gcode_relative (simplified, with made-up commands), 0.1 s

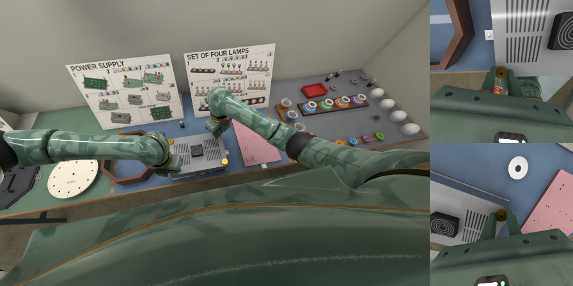R 425 -98 71, 0 0 -100, 54 -84 0, 23. L 294 121 72, 0 1 -100, -29 -96 -1, 23. Base. Camera 101 -13 630, 44 -9 -89, -21 -98 0

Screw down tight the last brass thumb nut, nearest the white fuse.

T1 G91 G1 X-0.1 Y0.0 Z0.0 A-0.1 B-0.3 C-11.5 S13.9
T2 G91 G1 X0.0 Y0.0 Z0.0 A-0.1 B-0.1 C-12.7 S13.5
